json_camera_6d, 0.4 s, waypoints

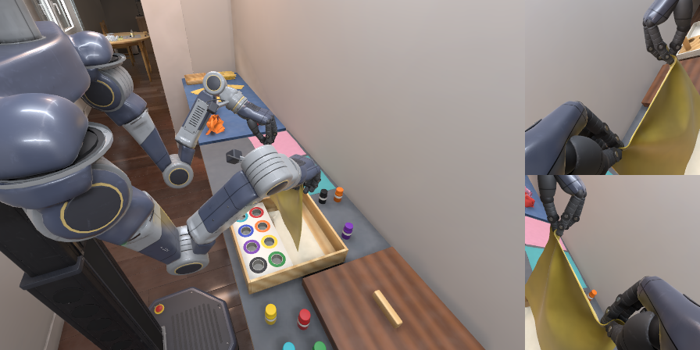R 85 32 623, 15 60 78, 52 -72 46, 0, tips 14 51 120, 22 54 126, 4 56 126, -12 49 122, -27 51 109. L 15 -100 780, 27 81 52, -91 4 42, 0, tips 15 -47 123, 22 -55 127, 2 -47 125, -13 -47 121, -28 -48 109. Base. Camera 750, -1 -78 -63
{"right": {"position": [0.085, 0.032, 0.623], "rotation": [-0.841, -0.336, 0.423, 0.518, -0.724, 0.456], "gripper": 0.000, "thumb": [0.014, 0.051, 0.120], "index": [0.022, 0.054, 0.126], "middle": [0.004, 0.056, 0.126], "ring": [-0.012, 0.049, 0.122], "little": [-0.027, 0.051, 0.109]}, "left": {"position": [0.015, -0.100, 0.780], "rotation": [-0.316, 0.588, -0.745, -0.908, 0.040, 0.417], "gripper": 0.000, "thumb": [0.015, -0.047, 0.123], "index": [0.022, -0.055, 0.127], "middle": [0.002, -0.047, 0.125], "ring": [-0.013, -0.047, 0.121], "little": [-0.028, -0.048, 0.109]}, "base": [0.000, 0.000, 0.000]}

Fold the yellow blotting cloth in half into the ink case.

{"right": {"position": [0.091, 0.043, 0.618], "rotation": [-0.842, -0.332, 0.426, 0.518, -0.719, 0.463], "gripper": 0.000, "thumb": [0.020, 0.074, 0.106], "index": [0.019, 0.033, 0.116], "middle": [0.005, 0.045, 0.120], "ring": [-0.012, 0.050, 0.122], "little": [-0.027, 0.051, 0.109]}, "left": {"position": [0.019, -0.092, 0.773], "rotation": [-0.316, 0.598, -0.737, -0.912, 0.021, 0.409], "gripper": 0.000, "thumb": [0.020, -0.079, 0.104], "index": [0.018, -0.028, 0.115], "middle": [0.005, -0.038, 0.119], "ring": [-0.013, -0.047, 0.121], "little": [-0.028, -0.049, 0.109]}, "base": [0.000, 0.000, 0.000]}
